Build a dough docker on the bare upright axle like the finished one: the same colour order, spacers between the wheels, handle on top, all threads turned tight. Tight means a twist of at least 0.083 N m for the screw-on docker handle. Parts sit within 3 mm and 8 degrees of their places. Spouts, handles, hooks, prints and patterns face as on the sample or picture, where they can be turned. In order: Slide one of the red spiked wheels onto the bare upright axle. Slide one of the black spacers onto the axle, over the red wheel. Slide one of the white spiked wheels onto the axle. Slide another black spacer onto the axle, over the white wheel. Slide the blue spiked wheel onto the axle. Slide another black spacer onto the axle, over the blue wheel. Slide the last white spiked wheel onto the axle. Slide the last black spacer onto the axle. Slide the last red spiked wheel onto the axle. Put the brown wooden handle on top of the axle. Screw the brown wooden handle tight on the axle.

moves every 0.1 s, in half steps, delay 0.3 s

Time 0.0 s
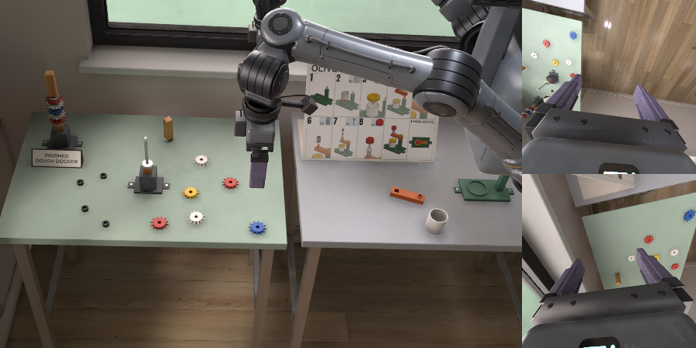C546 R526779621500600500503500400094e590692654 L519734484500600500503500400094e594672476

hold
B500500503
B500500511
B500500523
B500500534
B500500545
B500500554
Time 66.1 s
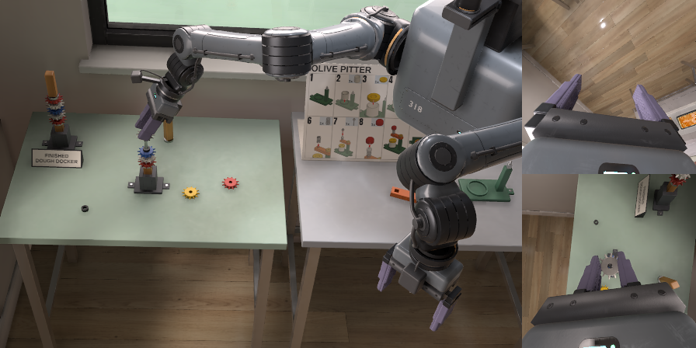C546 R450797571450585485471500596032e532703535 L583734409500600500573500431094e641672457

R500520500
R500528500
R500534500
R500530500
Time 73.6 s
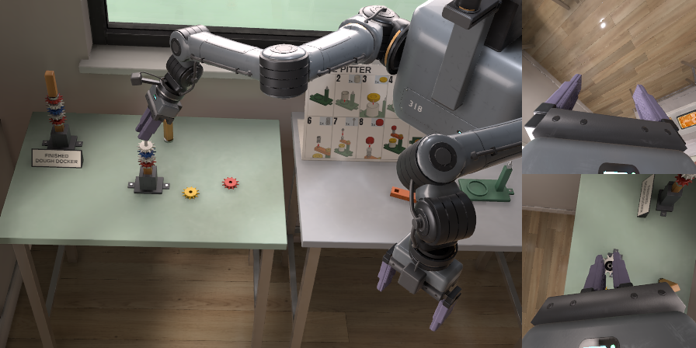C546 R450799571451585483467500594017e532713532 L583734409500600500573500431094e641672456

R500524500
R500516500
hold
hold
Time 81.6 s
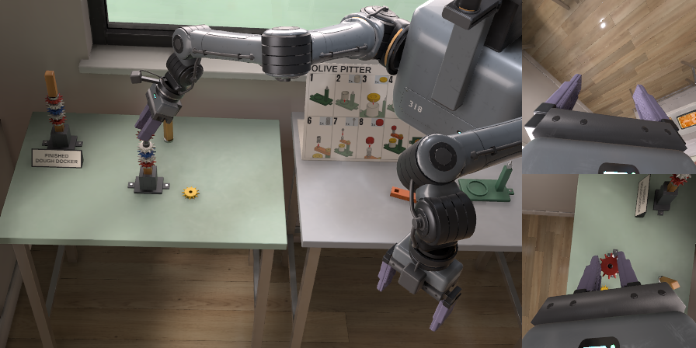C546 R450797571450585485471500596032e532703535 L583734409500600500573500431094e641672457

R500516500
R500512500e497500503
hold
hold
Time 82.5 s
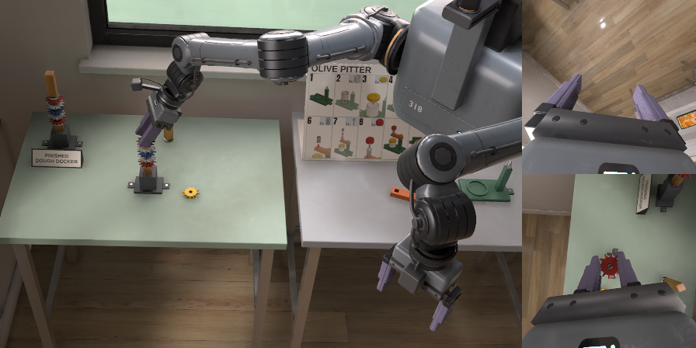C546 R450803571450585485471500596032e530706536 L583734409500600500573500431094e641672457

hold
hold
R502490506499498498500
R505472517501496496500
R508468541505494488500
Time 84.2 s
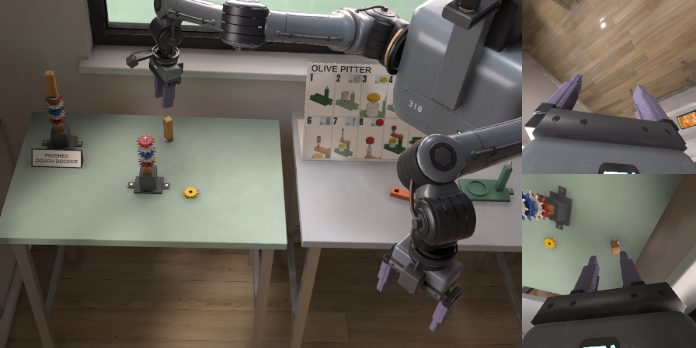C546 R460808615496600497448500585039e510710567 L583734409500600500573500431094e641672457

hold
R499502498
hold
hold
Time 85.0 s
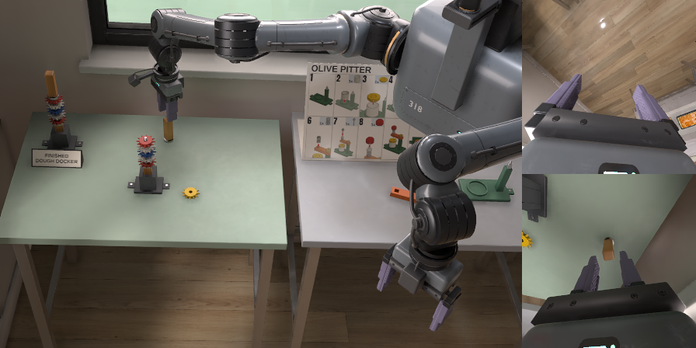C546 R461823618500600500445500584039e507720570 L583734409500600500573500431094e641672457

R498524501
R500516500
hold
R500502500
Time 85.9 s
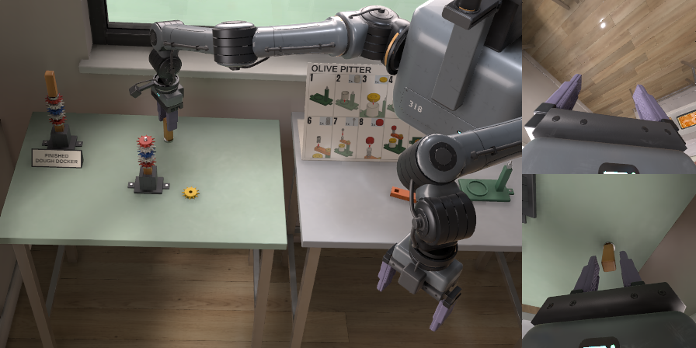C546 R461831618500600500444500583039e506726571 L583734409500600500573500431094e641672457

hold
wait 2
R500476500500500500504
R500452500
R496428493500502500500
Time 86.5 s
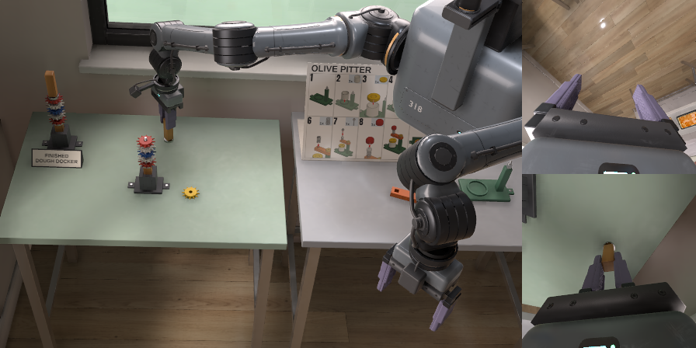C546 R461831618500600500444500583021e506726571 L583734409500600500573500431094e641672457

R495412485500506500500
R495408468500510500500
R492414454500516500500
R488426441500520500500
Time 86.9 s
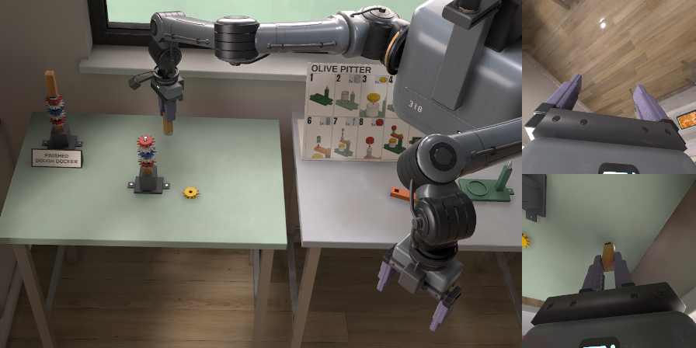C546 R461822618500600500444500583021e507720569 L583734409500600500573500431094e641672457

R487436429499524498500
R485444421499526498500e529452470
R483448417500528500500e529454472
R485448417500528500500e530458474
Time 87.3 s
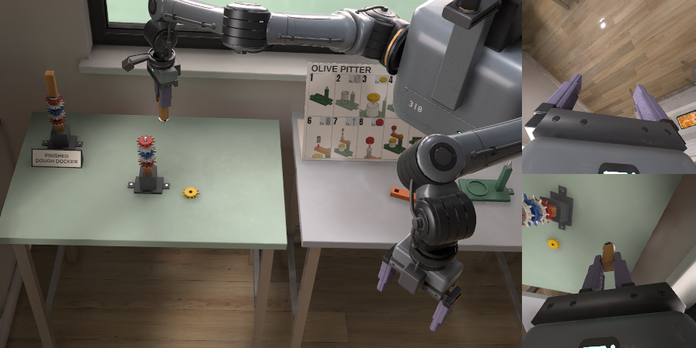C546 R459803608499600500454500589021e512707562 L583734409500600500573500431094e641672457

R485448417500526500500e528462481
R483454417500526500500e525466486
R485462421500526500500
R488484441500522500500
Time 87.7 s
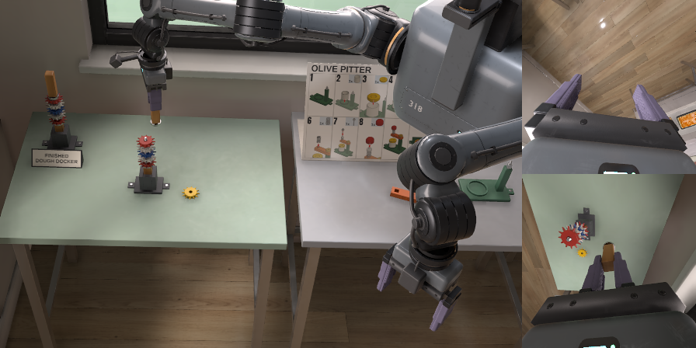C546 R456791590500600500474500596021e518697556 L583734409500600500573500431094e641672457

R493506462500514500500
R497510482
R498504494
hold
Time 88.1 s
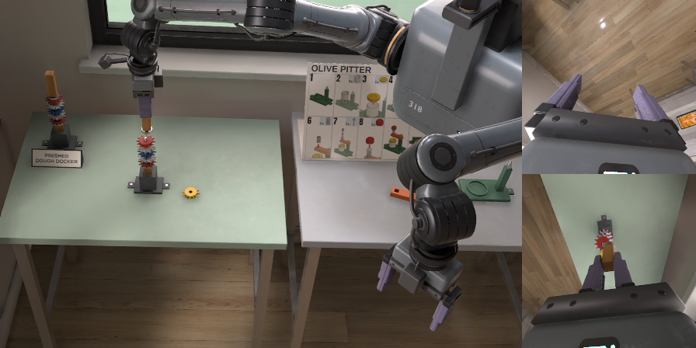C546 R453783574500600500492500600021e523692554 L583734409500600500573500431094e641672457

hold
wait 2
R500504500
R500510500
R500512500
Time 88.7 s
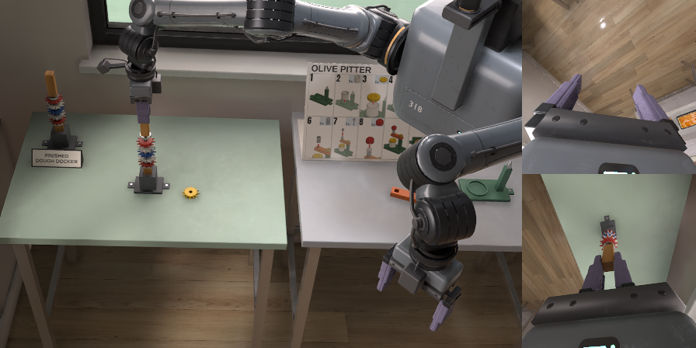C546 R453785571500600500494500600021e522693553 L583734409500600500573500431094e641672457

R500510500
R500506500
hold
hold
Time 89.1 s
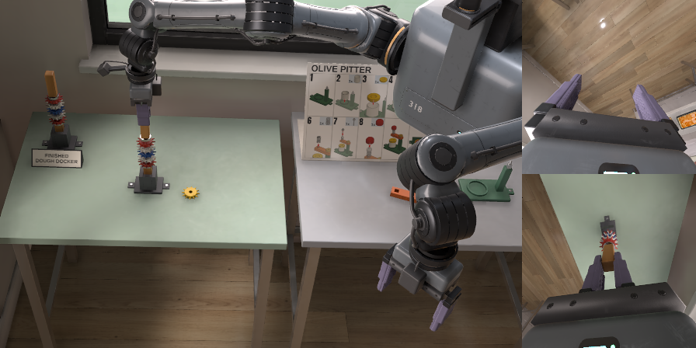C546 R453787571500600500494500600021e522694553 L583734409500600500573500431094e641672457

R500504500500546500500
R500504500500590500500
R500504500501604502500
R501504502501606502500
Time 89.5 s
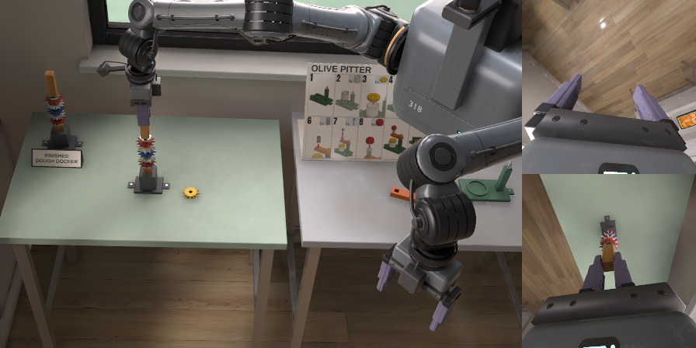C546 R452787571500600500499500600021e522694553 L583734409500600500573500431094e641672457

R501504502501606502500
R501504502500606500500
R500504500500606500500
R502504499500608500500
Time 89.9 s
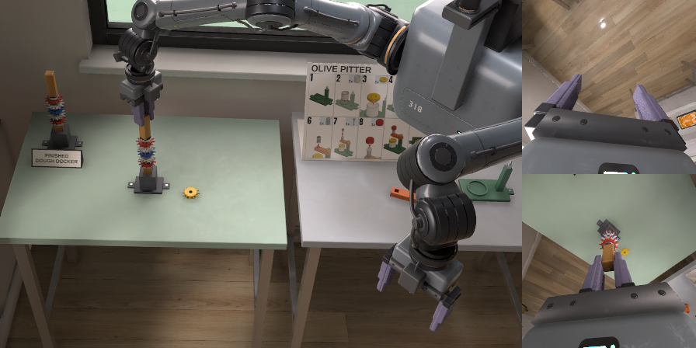C546 R452787571500600500570500572021e523689557 L583734409500600500573500431094e641672457

R502504499500608500500
R502504501500606500500
R501504502500606500500
R500504500500600500500
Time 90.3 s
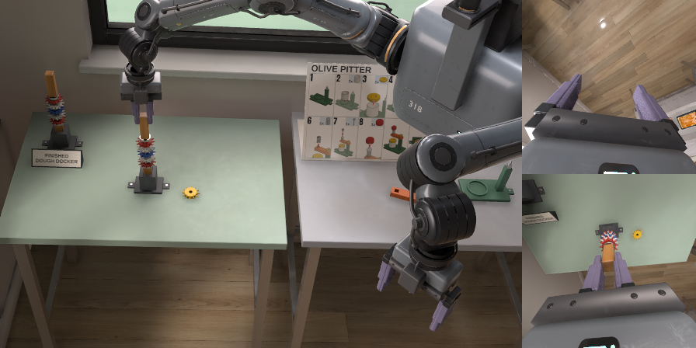C546 R452787571500600500600500500021e523683562 L583734409500600500573500431094e641672457

R502504499500562500500
R502504501500522500500
hold
hold
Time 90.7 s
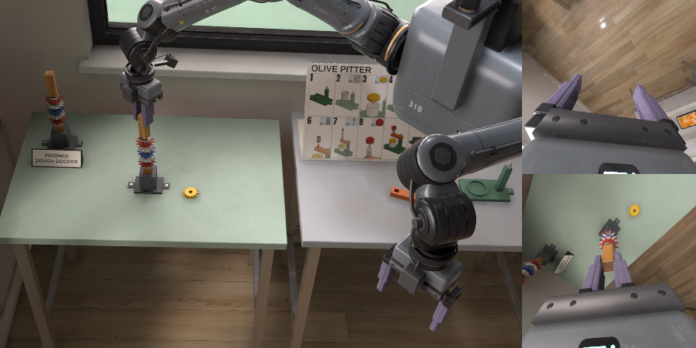C546 R452787571500600500574500433021e523679569 L583734409500600500573500431094e641672457

R502504499500500500515
hold
hold
hold
hold
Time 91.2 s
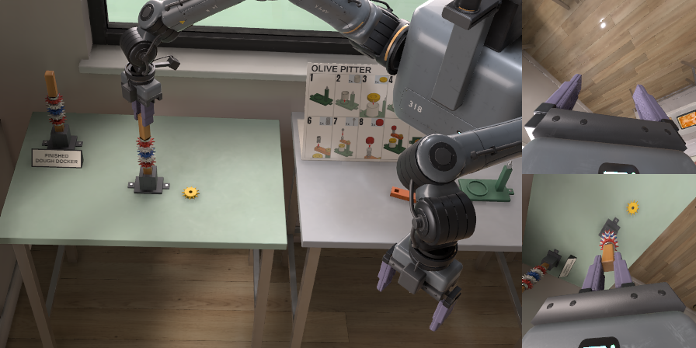C546 R452787571500600500571500430021e523679570 L583734409500600500573500431094e641672457

hold
R500500500500476500500
R500500500500434500500
R500500500500408500500
R500500500500398500500
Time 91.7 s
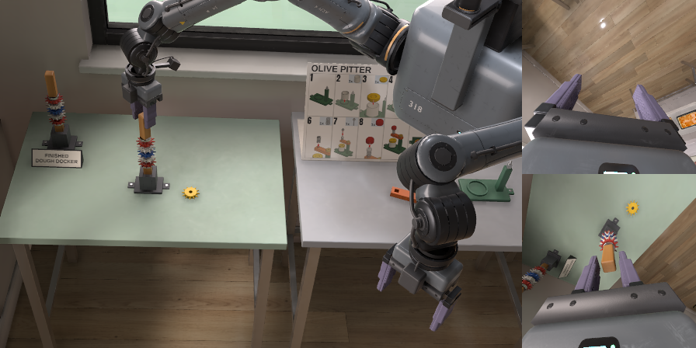C546 R453788571500600500571500430036e523679570 L583734409500600500573500431094e641672457

R500500500500396500500
R500500500500398500500
R500500500500398500500
R500500500500398500500
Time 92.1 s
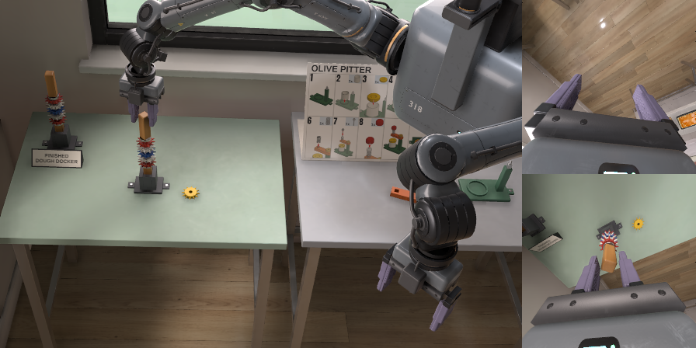C546 R453788571500600500599500484036e523682564 L583734409500600500573500431094e641672457

R500500500500396500500
R500500500499398498500
R500500500499398498500
R500502500500398500500
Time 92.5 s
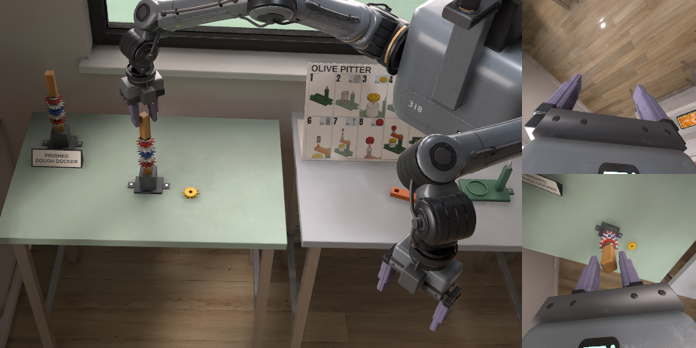C546 R453787571500600500581500559036e523687558 L583734409500600500573500431094e641672457

R500502500500398500500
R500500500500398500500
R500500500500396500500
R500500500499396498500e498508499
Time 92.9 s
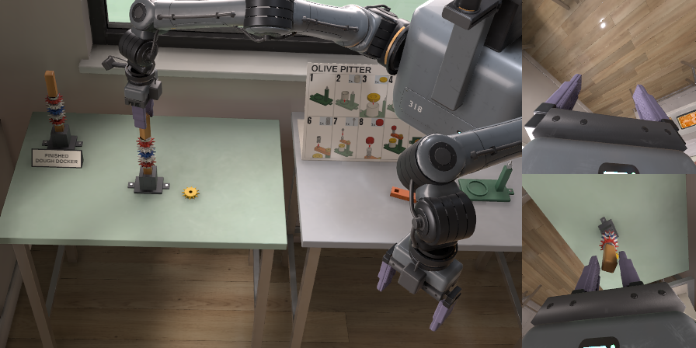C546 R452788571500600500516500599036e522693553 L583734409500600500573500431094e641672457

R500500500499398498500e498494507
R499498502498398501500e501496502
R500502500498398501500e500498500
R502502499500398500500e499502498
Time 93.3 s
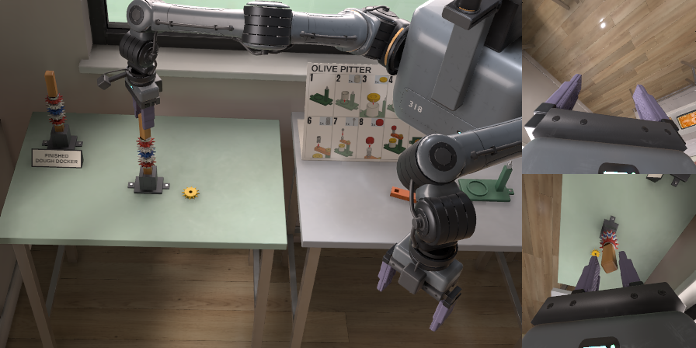C546 R453788571500600500441500581036e522698551 L583734409500600500573500431094e641672457

R500500500500396500500e500502500
R500500500500396500500e500502500
R500500500500398500500e498502501
R500500500500398500500e500500500
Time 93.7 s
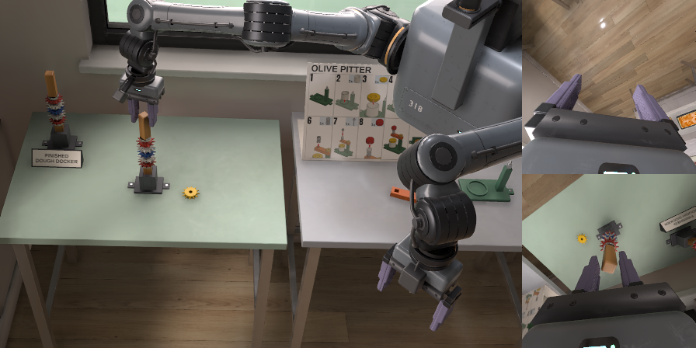C546 R452788571500600500401500516036e522698551 L583734409500600500573500431094e641672457

R500500500500396500500e501496502
R501500502500396500500e499498502
R500500500500396500500e499498502
R500500500502398499500e499504498
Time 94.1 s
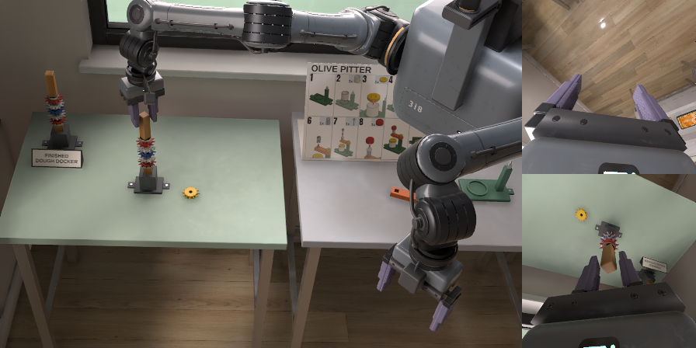C546 R452788571500600500419500442036e522698551 L583734409500600500573500431094e641672457

R500500500502398499500e499502498
R502500499499396498500
R500500500499396498500e498518492
R500500500500398500500e500516492
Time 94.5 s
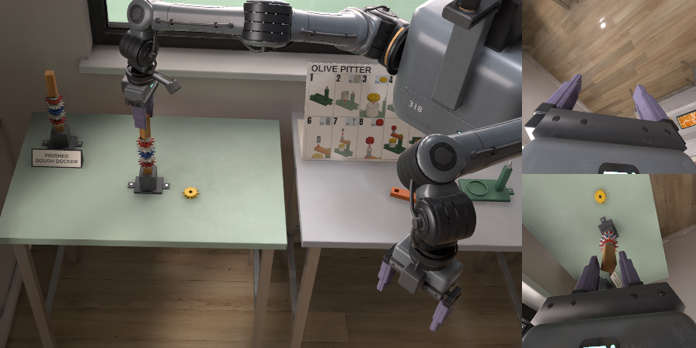C546 R452787571500600500484500401036e522698551 L583734409500600500573500431094e641672457

R500500500500420500500
R500500500500462500500e498502501
hold
hold
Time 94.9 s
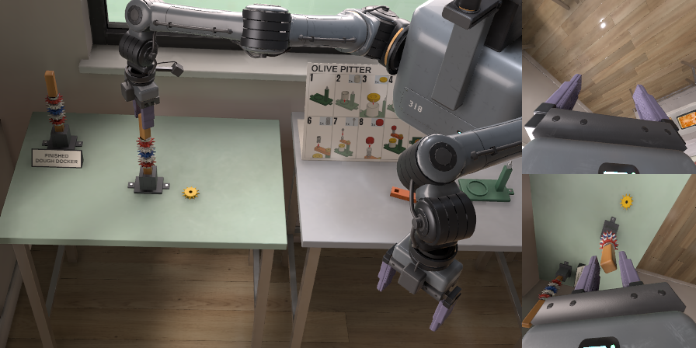C546 R453788571500600500559500419036e521701549 L583734409500600500573500431094e641672457

R500500500500500500483
hold
hold
hold
hold
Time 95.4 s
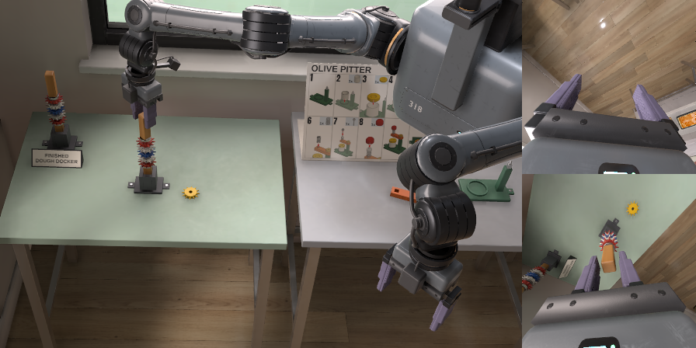C546 R453788571500600500571500430036e521701549 L583734409500600500573500431094e641672457

hold
R500500500500524500500
R500500500500566500500
R500500500500594500500
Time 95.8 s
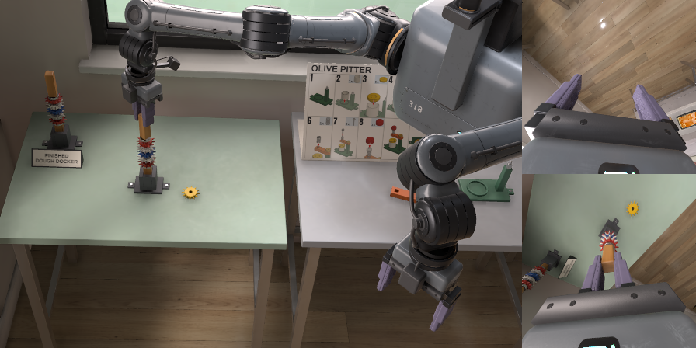C546 R452788572500600500571500430022e521701549 L583734409500600500573500431094e641672457

R500500500501602502500e504470513
R500500500501602502500
R500500500500602500500
R500500500500604500500
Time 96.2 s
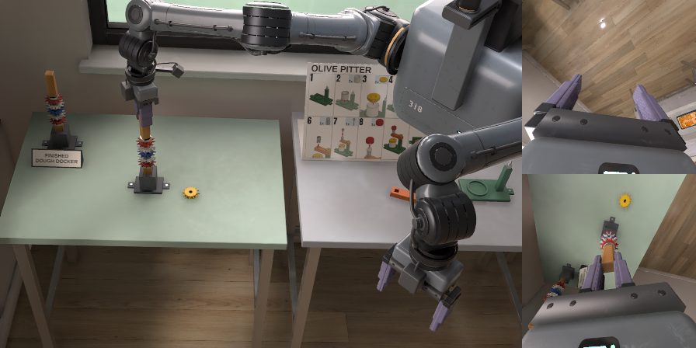C546 R452788571501600500536500407022e521698551 L583734409500600500573500431094e641672457

R500500500501604502500e504468522
R500500500501602502500
R500500500500602500500
R500500500500604500500
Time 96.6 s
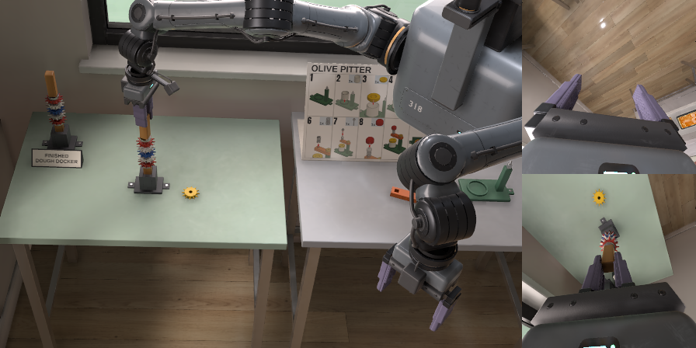C546 R453788571501600500460500408022e522693554 L583734409500600500573500431094e641672457

R500500500501604502500
R500500500501602502500e502472529
R498500501500602500500
R500500500500602500500e500486521
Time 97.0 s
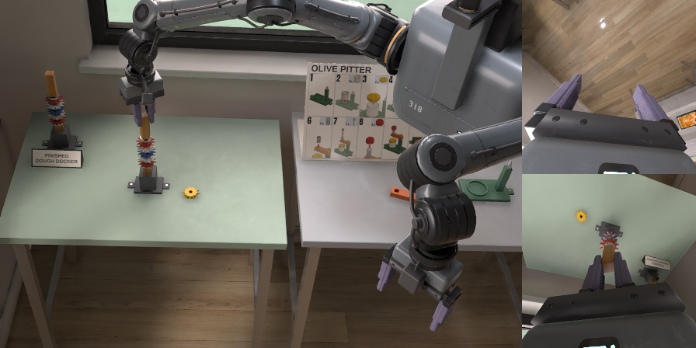C546 R453788571500600500407500464022e523686559 L583734409500600500573500431094e641672457

R500500500500602500500e502494508
R500500500501604502500e502498501
R500500500501604502500e502498499
R500500500500602500500e500500500
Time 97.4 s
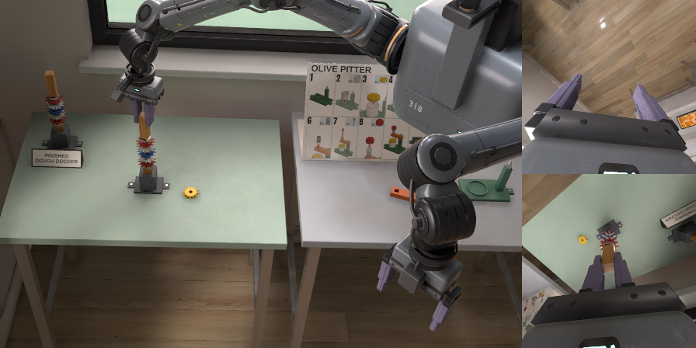C546 R452788571500600500408500540022e523682565 L583734409500600500573500431094e641672457

R498500501500602500500e500500500
R500500500500604500500e501500498
R500500500501604502500e502498499
R500500500501602502500e501498502
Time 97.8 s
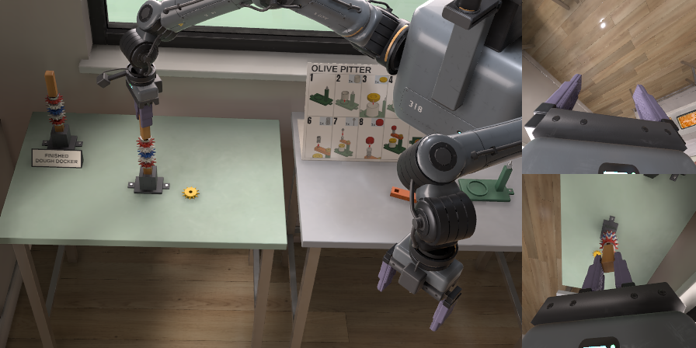C546 R453788571500600500463500593022e523681565 L583734409500600500573500431094e641672457

R500500500500602500500e501500502
R500500500500604500500e499502498
R500500500500604500500e499500498
R500500500500602500500e501498502
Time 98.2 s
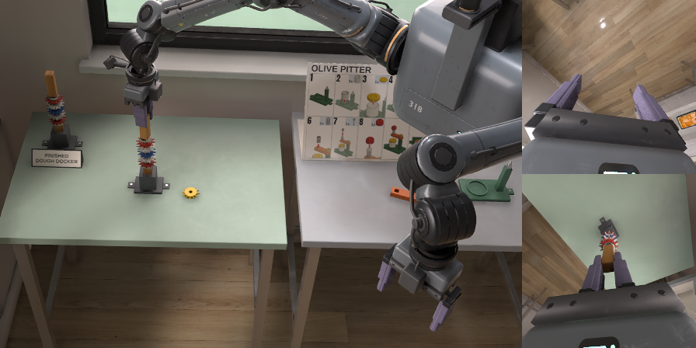C546 R453788571500600500540500592022e523681565 L583734409500600500573500431094e641672457

R500500500500602500500e500500500
R500500500500604500500e500500500
R500500500500604500500e499498502
R498500501500602500500
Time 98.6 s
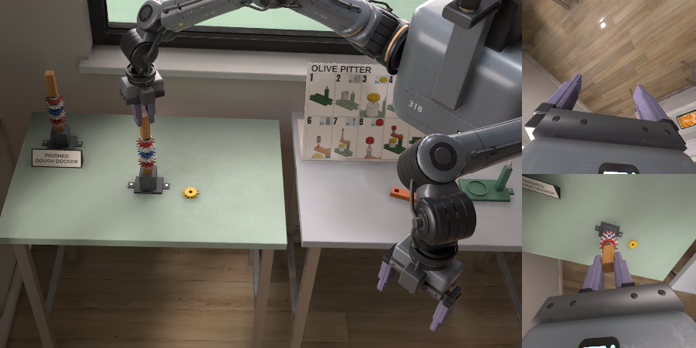C546 R453788571500600500593500537022e523681565 L583734409500600500573500431094e641672457

R498500501500602500500
R500500500500580500500
R500500500500538500500
hold
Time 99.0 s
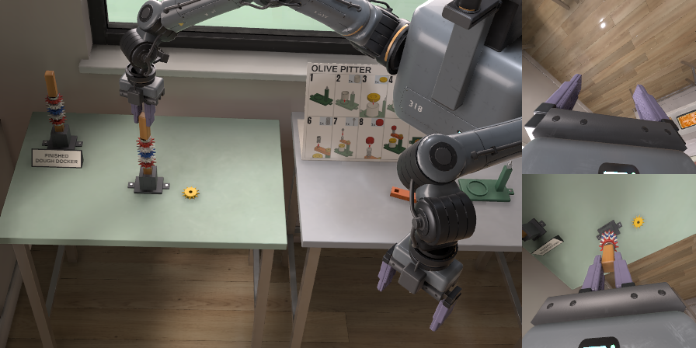C546 R453788571500600500592500460022e523680567 L583734409500600500573500431094e641672457

hold
R500500500500500500515
hold
hold
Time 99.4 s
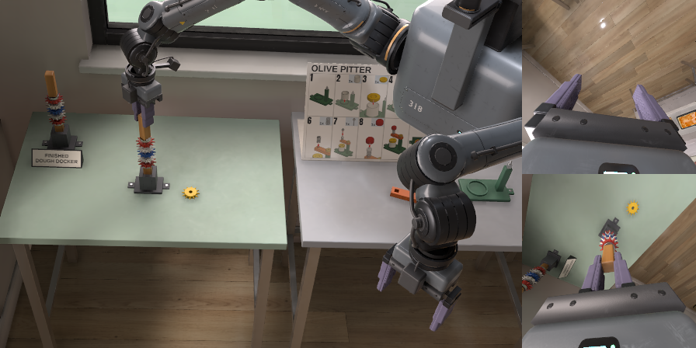C546 R452788571500600500571500430022e523679570 L583734409500600500573500431094e641672457

hold
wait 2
R500500500500492500500
R500500500500456500500
R500500500500418500500
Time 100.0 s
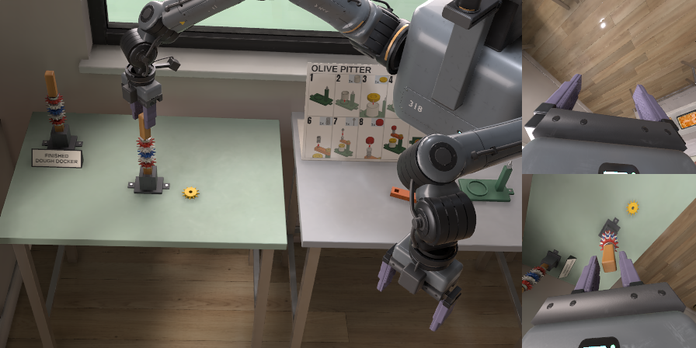C546 R453788571500600500571500430037e523679570 L583734409500600500573500431094e641672457

R500500500500400500500
R500500500500398500500
R500500500500398500500
R500500500500398500500
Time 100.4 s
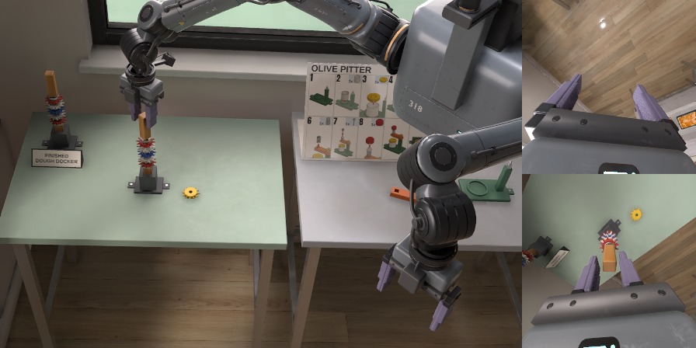C546 R452788571500600500590500456037e523680567 L583734409500600500573500431094e641672457

R502500499500396500500
R500500500500398500500
R500500500500398500500
R500500500500398500500
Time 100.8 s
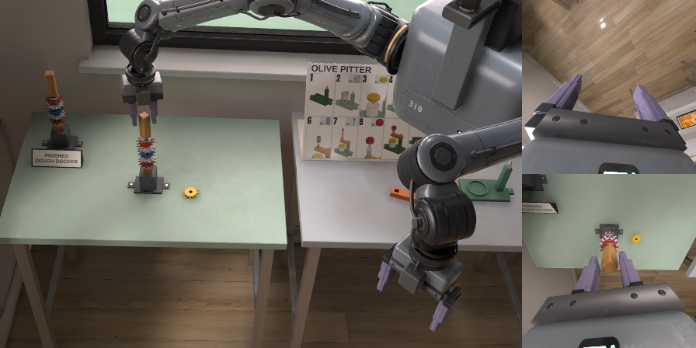C546 R452788571500600500595500533037e523685561 L583734409500600500573500431094e641672457

R500500500499398498500
R500500500499398498500
R500500500500396500500
R500502500500396500500
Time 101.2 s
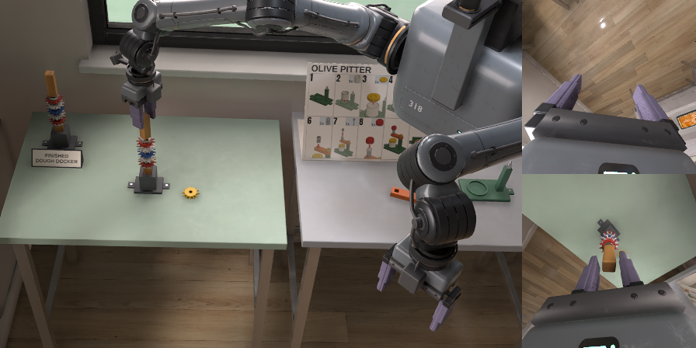C546 R453788571500600500544500590037e523690555 L583734409500600500573500431094e641672457

R500502500500398500500e496518493
R500500500500398500500e499508496
R501500502500398500500e500500500
R500500500499396498500e498502501
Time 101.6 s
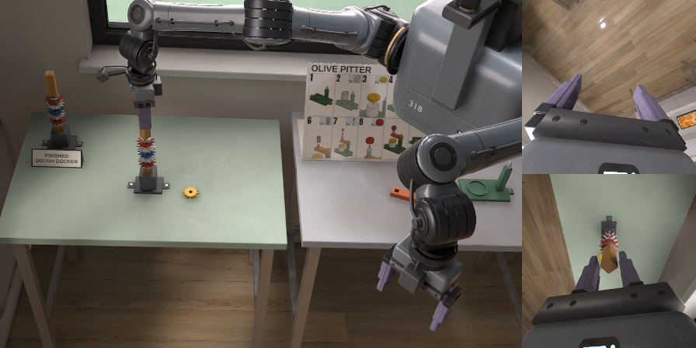C546 R452788571500600500467500594037e522697551 L583734409500600500573500431094e641672457

R500500500499396498500e498502501
R500500500500398500500e500500500
R500500500498398501500e501498502
R500500500499396498500e501498502
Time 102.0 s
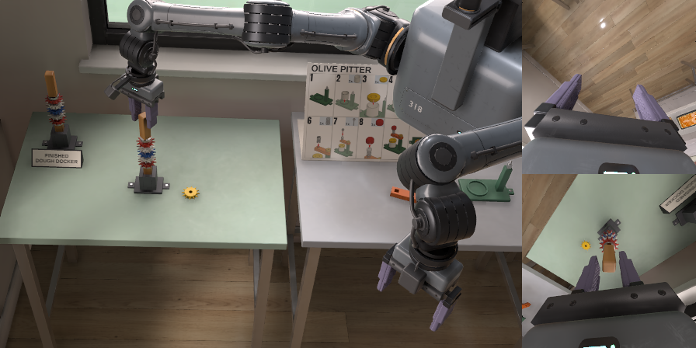C546 R452788571500600500410500544037e521698551 L583734409500600500573500431094e641672457

R500500500500398500500e499498502
R500500500500398500500e499502498
R502500499500396500500e500500500
R500500500500396500500e500500500
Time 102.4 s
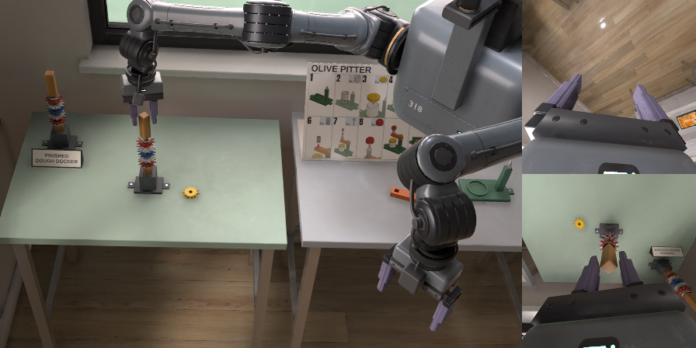C546 R452788571500600500406500467037e521698551 L583734409500600500573500431094e641672457

R500500500500398500500e498502501
R500500500500398500500e499496502
R500500500500396500500
R500500500500396500500e498518492
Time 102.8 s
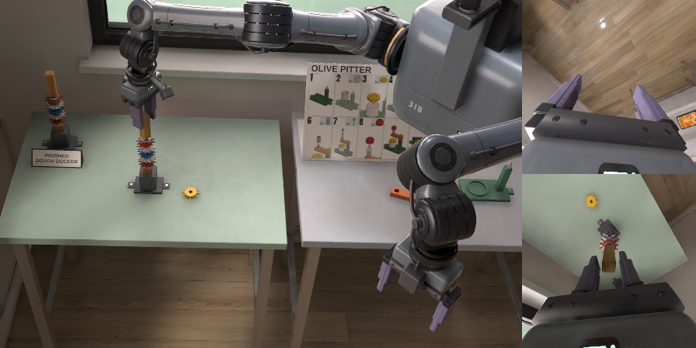C546 R452788571500600500456500410037e522698551 L583734409500600500573500431094e641672457

R500502500500396500500e498518492
R500500500500404500500e499508496
R500498500500442500500
R501500498500480500500
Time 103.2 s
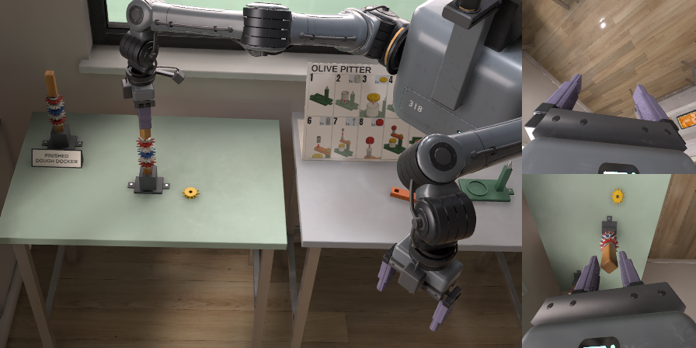C546 R452788571500600500533500406037e521700550 L583734409500600500573500431094e641672457

R500500500
R500500500502500499483
hold
hold
